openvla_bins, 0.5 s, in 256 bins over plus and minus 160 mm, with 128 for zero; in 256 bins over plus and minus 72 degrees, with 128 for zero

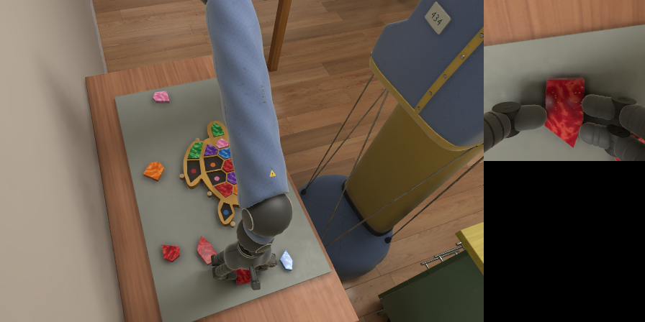R 0 286 925, -10 54 84, -98 7 -16, 33, tips 0 -29 159, 15 26 160, -15 26 160. Camera 1813, 8 -53 -84

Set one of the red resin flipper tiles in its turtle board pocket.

129 121 119 128 128 130 29 128 130 127 128 127 127 128 128 127
